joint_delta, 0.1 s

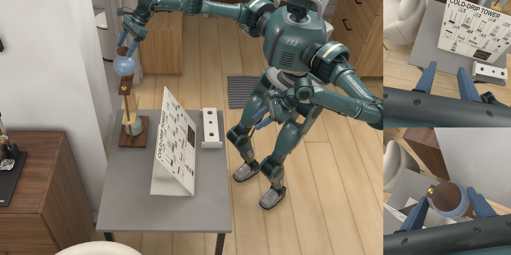R joints 105 32 -74 50 -108 82 19, 698 -314 508, 59 -2 -81, -3 -100 0, 70. L joints 98 73 -77 118 -86 68 12, 477 249 423, 53 -37 -77, -57 -82 0, 39. Torso joints 417. Base. Camera 1264 866 1450, -41 -53 -74, -80 60 2

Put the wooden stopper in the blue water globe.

R522519505539506534517500
